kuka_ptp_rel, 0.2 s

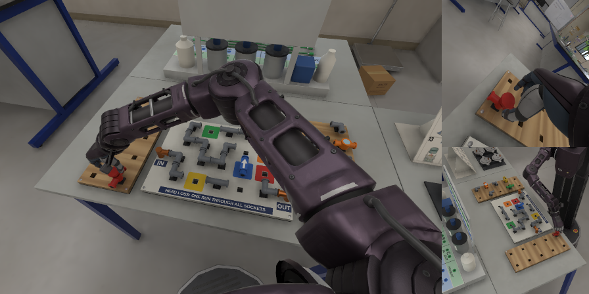R joints 90 1 -111 79 75 -35 29, 501 178 74, 0 0 -100, 50 87 0, 31, tips 13 10 104, 13 69 106, 5 37 62, -8 34 56, -18 33 50. Torso joints 644. Base. Head -18 53. Camera 122 -24 559, 58 -19 -79, -31 -95 0

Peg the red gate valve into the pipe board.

PTP_REL {A1 -1.01, A2 -0.20, A3 -0.38, A4 -0.49, A5 -1.05, A6 0.52, A7 0.35}
GRIP(26.6)
SET_thumb({thumb_x 0.0, thumb_y 5.2, thumb_z 0.0})
SET_index({index_x 0.0, index_y -5.6, index_z 0.1})
